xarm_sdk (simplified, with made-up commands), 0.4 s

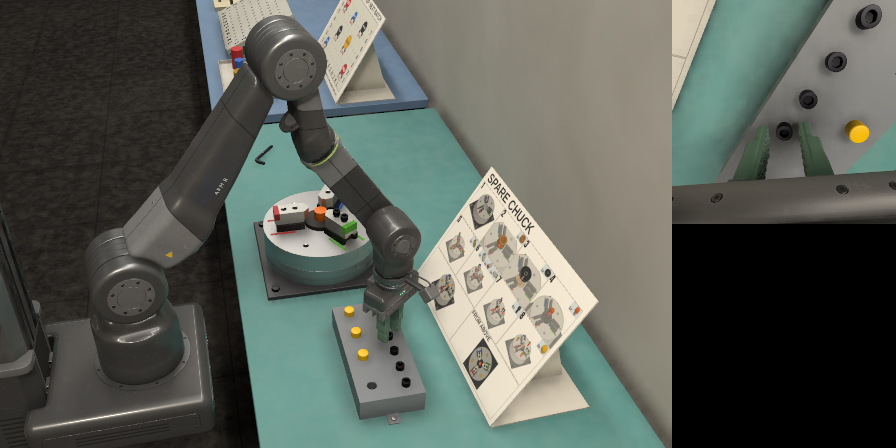R 513 6 65, 0 0 -100, -79 -61 0, 28. Base. Camera 195 -969 1051, 17 79 -59, 98 -22 0
arm.set_servo_cartesian([512.9, 6.4, 65.2, 179.8, -0.1, -52.6])
arm.set_gripper_position(217)
base.move(0.0, 0.0, 0.0)

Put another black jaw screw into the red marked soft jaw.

arm.set_servo_cartesian([512.6, 6.5, 59.2, 180.0, 0.0, -52.6])
base.move(-0.1, -0.1, 0.0)
